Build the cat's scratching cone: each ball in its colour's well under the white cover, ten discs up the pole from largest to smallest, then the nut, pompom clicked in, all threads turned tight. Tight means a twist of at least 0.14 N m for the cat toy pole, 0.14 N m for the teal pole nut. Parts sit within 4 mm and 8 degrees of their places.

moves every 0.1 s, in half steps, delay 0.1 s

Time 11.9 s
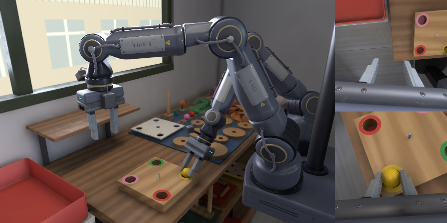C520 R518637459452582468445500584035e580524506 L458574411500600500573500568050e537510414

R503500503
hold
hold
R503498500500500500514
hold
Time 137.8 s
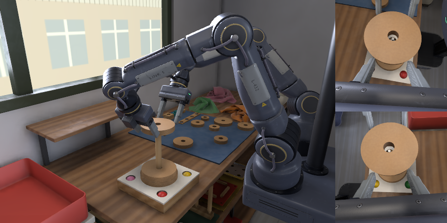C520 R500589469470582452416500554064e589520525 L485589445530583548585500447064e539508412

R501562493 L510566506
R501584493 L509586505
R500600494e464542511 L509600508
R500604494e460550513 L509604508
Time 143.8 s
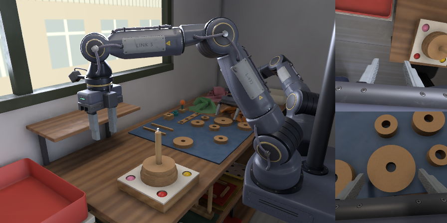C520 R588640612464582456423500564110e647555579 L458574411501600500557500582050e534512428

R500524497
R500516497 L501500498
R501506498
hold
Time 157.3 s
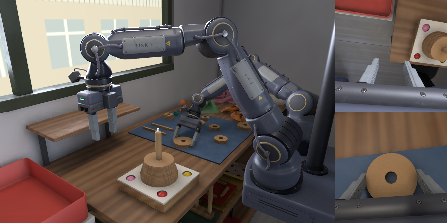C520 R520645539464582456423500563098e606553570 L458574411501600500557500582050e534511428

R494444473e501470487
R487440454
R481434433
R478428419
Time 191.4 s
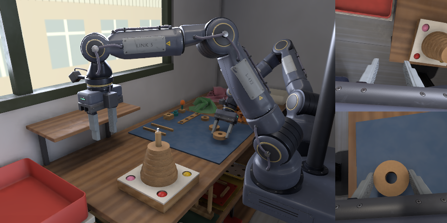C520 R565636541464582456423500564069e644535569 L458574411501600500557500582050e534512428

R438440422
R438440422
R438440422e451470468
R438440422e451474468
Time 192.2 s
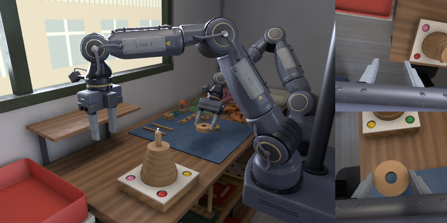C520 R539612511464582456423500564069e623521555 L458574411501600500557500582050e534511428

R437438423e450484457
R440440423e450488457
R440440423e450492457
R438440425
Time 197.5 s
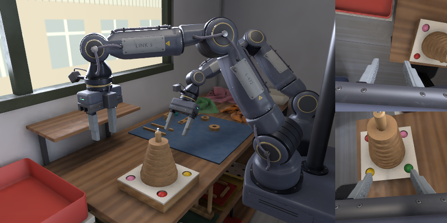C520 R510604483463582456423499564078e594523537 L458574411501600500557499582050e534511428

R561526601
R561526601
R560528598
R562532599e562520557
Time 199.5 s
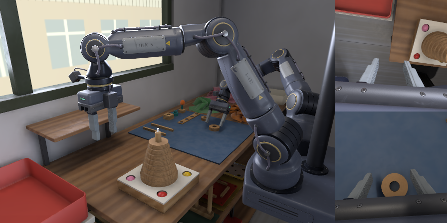C520 R566638582463582456423500564078e646547576 L458574411501600500557500582050e534511428

hold
hold
hold
hold
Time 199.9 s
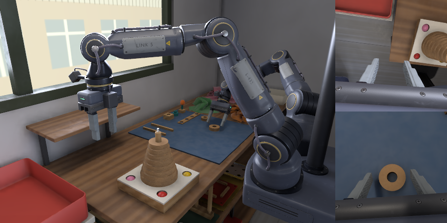C520 R567639585463582456423500564078e647549577 L458574411501600500557500582050e534511428

hold
R498498496
hold
hold
hold
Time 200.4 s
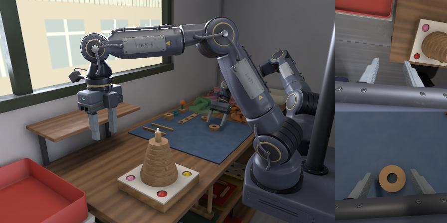C520 R567639584463582456423500564078e647549577 L458574411501600500557500582050e534511428

R500510500
R500522500
R500530500
R500526500e498524509
R501516498
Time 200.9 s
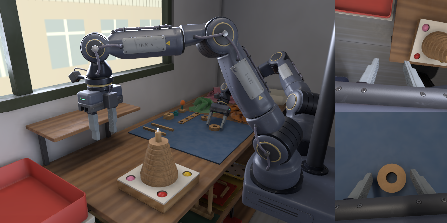C520 R567643585463582456423500564078e646552578 L458574411501600500557500582050e534511428

hold
hold
R501498498500500500480
hold
hold
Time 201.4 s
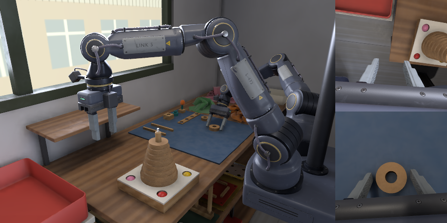C520 R567645585463582456423500564078e646554579 L458574411501600500557500582050e534512428

hold
hold
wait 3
R500480497
R498460493
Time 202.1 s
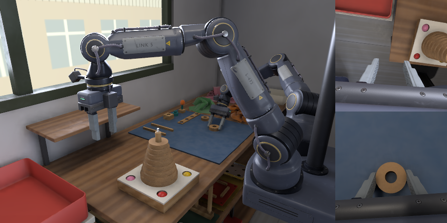C520 R567645585463582456423500564059e646554579 L458574411501600500557500582050e534512428

R484448473
R471450448
R457448425
R450448414e480458480
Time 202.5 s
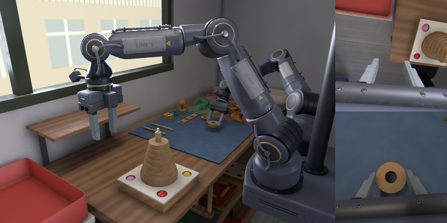C520 R564636579463582456423500564059e645547576 L458574411501600500557500582050e534512428

R447446406e475462480
R449448410
R447446409
R447446406
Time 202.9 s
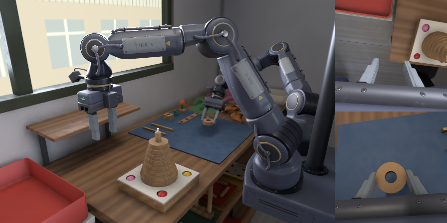C520 R553626562464582456423500564059e640538571 L458574411501600500557500582050e534511428

R448448404
R447450406
R447448406e457474473
R448450407e457478473
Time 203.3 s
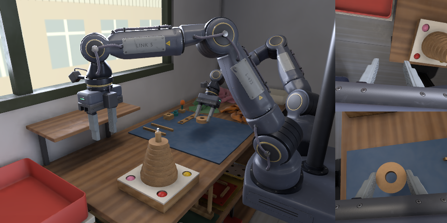C520 R542615543464582456423500564059e632530565 L458574411501600500557500582050e534511428

R448450407e454478470
R447452406e450478467
R447452406e448480465
R448454407e448484462
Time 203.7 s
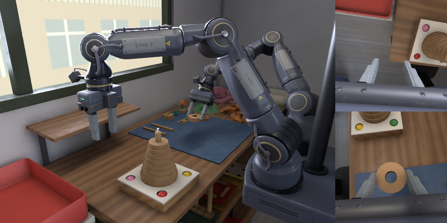C520 R530605523464582456423500564059e623525559 L458574411501600500557500582050e534511428

R447452403
R450456406
R447454403
R447456403
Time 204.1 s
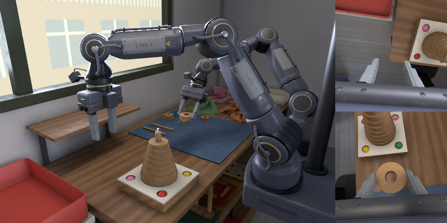C520 R519596504464582456423500564059e612521550 L458574411501600500557500582050e534512428

R448458404e440498450
R448460404e441502449
R448462401e439506442
R447466400
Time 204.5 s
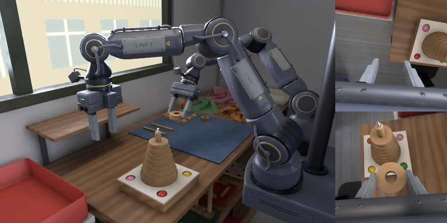C520 R508588484464582456423500564059e599520539 L458574411501600500557500582050e534511428

R448478401
R450492408
R459506422
R469512438
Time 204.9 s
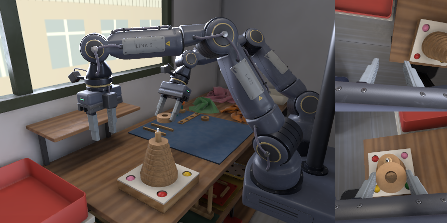C520 R497584464464582456423500564059e587522525 L458574411501600500557500582050e534512428

R484510467
hold
hold
hold
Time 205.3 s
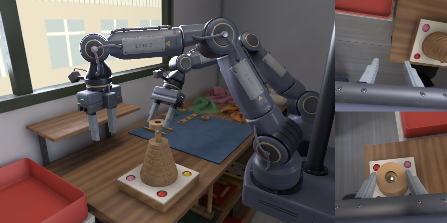C520 R492586456464582456423500564059e582525518 L458574411501600500557500582050e534511428

R503498500
hold
R504498501
hold
hold
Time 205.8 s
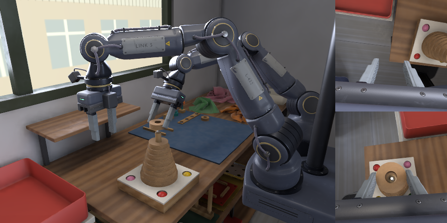C520 R492586456464582456423500564059e582525518 L458574411501600500557499582050e534512428

hold
R504512501
R504526501
R503534503
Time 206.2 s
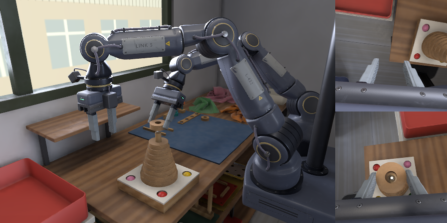C520 R492587456464582456423500564059e582525519 L458574411501600500557500582050e534512428

R502532501e488516508
R503536500
R503540500
R503536500
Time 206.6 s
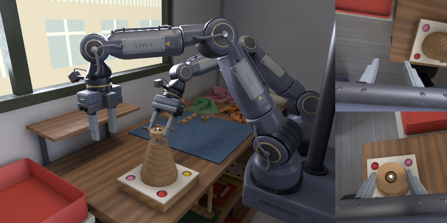C520 R492595456464582456423500564059e580527520 L458574411501600500557500582050e534512428

R503526500
R504512501
hold
hold
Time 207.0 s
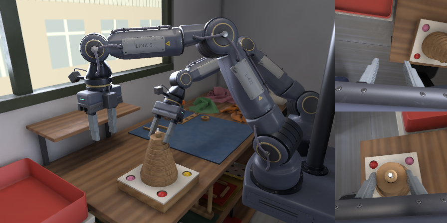C520 R492600456464582456423500564059e579529520 L458574411501600500557500582050e534512428

R503498500
R503498500500500500517
hold
hold
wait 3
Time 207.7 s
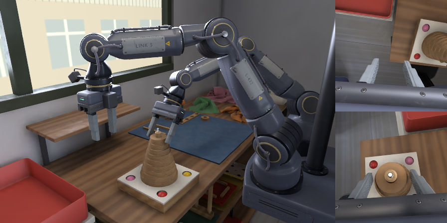C520 R492600456464582456423500564076e579529520 L458574411501600500557500582050e534512428

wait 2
R515488516
R529478533
R539476558499502502500
R539486574499506502492
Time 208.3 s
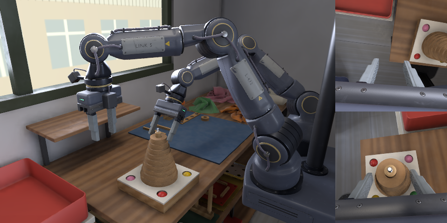C520 R495598459463582456423500564076e582527523 L458574411501600500557499582050e534512428

R540492591499508502500e552482562
R542494601499510502500e557486566
R544496608499512502500
R544498608499512502500
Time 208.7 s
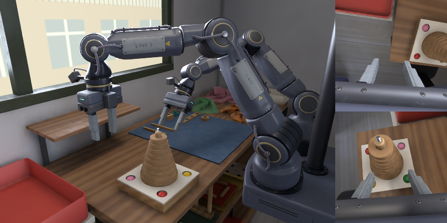C520 R502596477460581457427500568068e593522535 L458574411501600500557499582050e534511428

R544502605497512500500
R544504608496514502500
R543506606497514503500e566502549
R544508608499514502500e564504545
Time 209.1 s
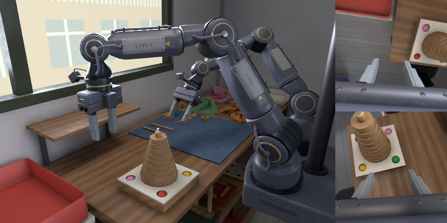C520 R511596499455580460433500575068e607520545 L458574411501600500557499582050e534512428

R544510610499516502500e565506541
R543512609497516503500
R541514605497516503500
R544518608497516503500
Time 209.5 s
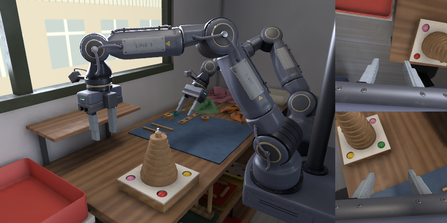C520 R520598521449578464442500581068e620521553 L458574411501600500557499582050e534512428

R543522606499516504500
R543526606499516504500
R542530603497516503500e546526532
R541532602497516503500e542530534
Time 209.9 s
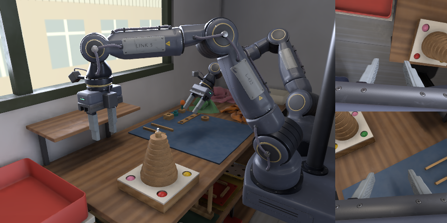C520 R528603543443576469451500587068e632523559 L458574411501600500557499582050e534512428

R540536604500516503500e539534534
R539538601500516503500e535534530
R541542602499516504500
R541542602499516504500
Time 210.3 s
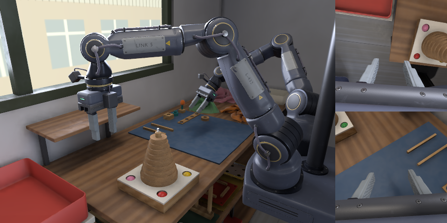C520 R536610564439575474461500592068e640529566 L458574411501600500557500582050e534511428

R541544599500514503500
R539546598500514503500
R539548598499516504500
R539548598499516504500e525560530
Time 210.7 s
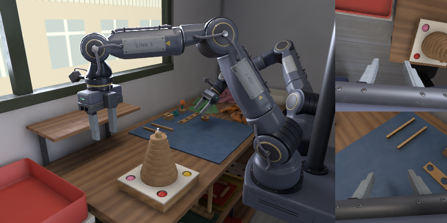C520 R544619584435573480471500596068e646538571 L458574411501600500557500582050e534511428

R539548598500514503500e522560527
R539548598500514503500e517562526
R539546598500516503500
R538546597500516503500
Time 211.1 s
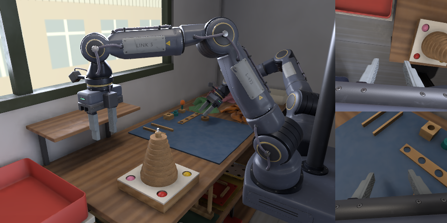C520 R552629604431571487481500598068e651550577 L458574411501600500557500582050e534511428

R531538580500512503500
R525530562500510503500
R515514532
R505504510
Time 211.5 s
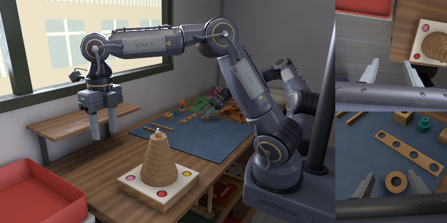C520 R558638621429570493490500599068e653560580 L458574411501600500557500582050e534511428

hold
hold
hold
hold
hold
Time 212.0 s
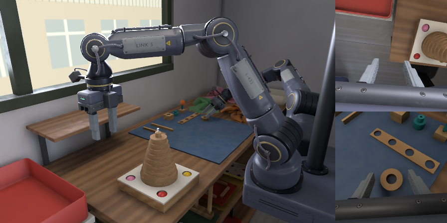C520 R559638623428570493491500600068e653561580 L458574411501600500557500582050e534511428

R500496497
hold
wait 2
R498510499
R498522499
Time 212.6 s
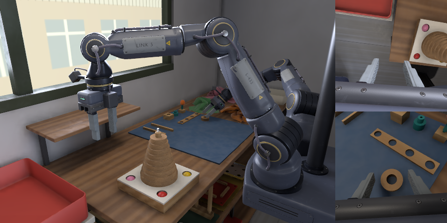C520 R559638623428570493491500600068e653561580 L458574411501600500557500582050e534511428

R498530499
R500524500
R500516497
hold
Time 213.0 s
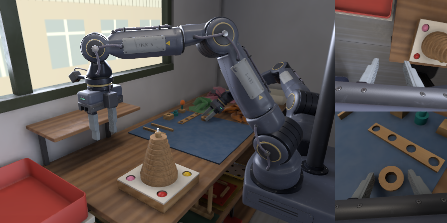C520 R558644623428570493491500600068e652564581 L458574411501600500557500582050e534511428

hold
R501498498500500500479
hold
hold
hold
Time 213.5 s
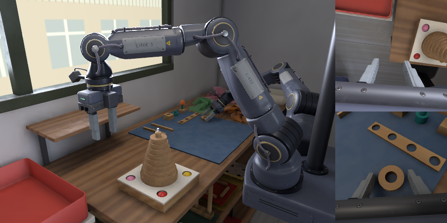C520 R558644623429570493491500600061e652565581 L458574411501600500557500582050e534511428

hold
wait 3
R501480498
R500462494
R490454472499498504500e512476492
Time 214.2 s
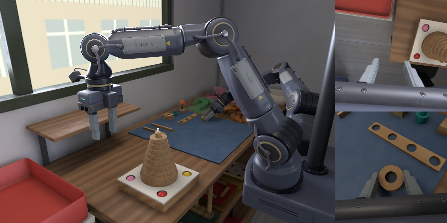C520 R558644623429570493491500600049e652564581 L458574411501600500557500582050e534511428

R479460448498496509500
R469462423499492513500
R461458408500492516500
R456458398497492516500
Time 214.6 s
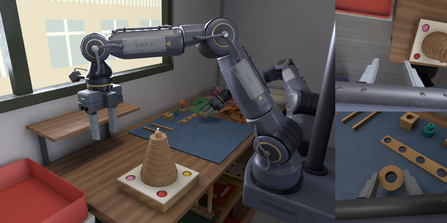C520 R554635613425566491488500599049e655559579 L458574411501600500557500582050e534512428

R458460397497490516500
R458460397497490516500e510498498
R458460397497490516500e507506501
R458460397495490514500
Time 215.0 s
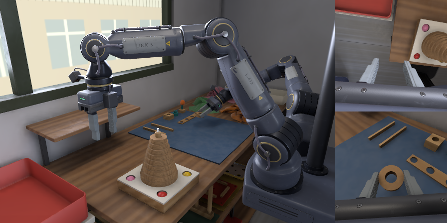C520 R545627593419557485482500598049e657556578 L458574411501600500557500582050e534512428

R459462398497490513500
R459458395498490511500
R460458396498490509500
R462460398498490506500
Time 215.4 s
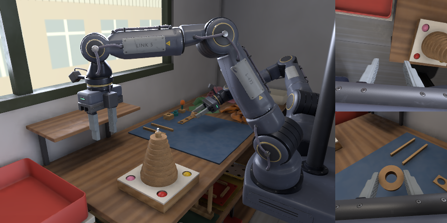C520 R536619572416549478475500597049e656555578 L458574411501600500557500582050e534512428

R462460398499490504500
R462460398500490503500
R463460399500490500500
R463460399501490498500
